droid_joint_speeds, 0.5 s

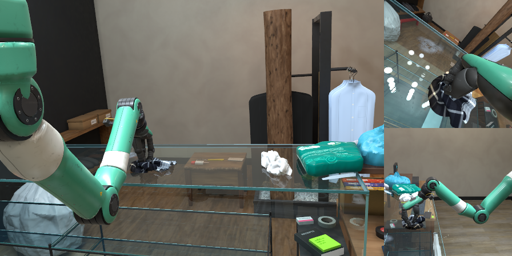R joints -94 36 94 -2 -93 2, 19 705 1073, 0 0 -100, -2 100 0, 0, tips 21 44 154, 32 64 155, 6 64 154. Camera 545 -458 1478, -26 94 -22, 97 25 -7

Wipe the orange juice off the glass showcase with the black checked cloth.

[0.17, -0.01, 0.03, 0.10, -0.03, -0.13, 1.00, 0.000, 0.000, 0.000, 0.000, 0.000, 0.000, 0.000, 0.000, 0.000]
